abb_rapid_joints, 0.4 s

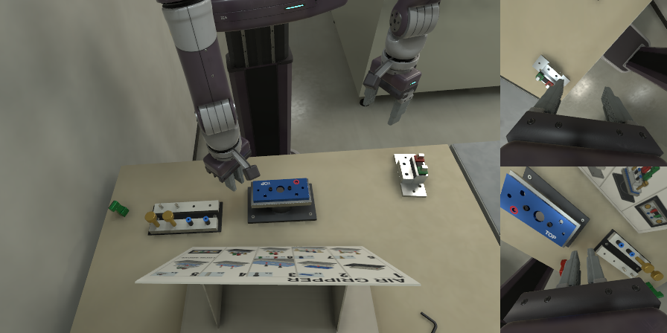R joints -9 51 29 84 0 15 146, 448 -130 132, 0 0 -100, 67 -74 0, 17. L joints 12 39 22 120 -9 -2 110, 343 248 190, 1 0 -100, -92 -39 -1, 72. Torso joints 942. Base. Camera 837 -75 719, -59 -2 -81, 11 99 -10
T_ROB_R: MoveAbsJ [-8.6,50.9,29.4,84.2,0.2,15.4,146.1], vmax, fine, tool0;
T_ROB_R: g_MoveTo 17.0;
T_ROB_L: MoveAbsJ [12.0,38.9,22.0,120.1,-8.8,-1.5,110.1], vmax, fine, tool0;
T_ROB_L: g_MoveTo 71.8;
Set_torso [942.0];
Set_base [0.0,0.0,0.0];

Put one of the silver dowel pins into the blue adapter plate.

T_ROB_R: MoveAbsJ [6.0,50.4,30.9,85.6,0.2,13.6,132.5], vmax, fine, tool0;
T_ROB_L: MoveAbsJ [12.0,38.9,22.0,120.0,-8.8,-1.5,110.0], vmax, fine, tool0;
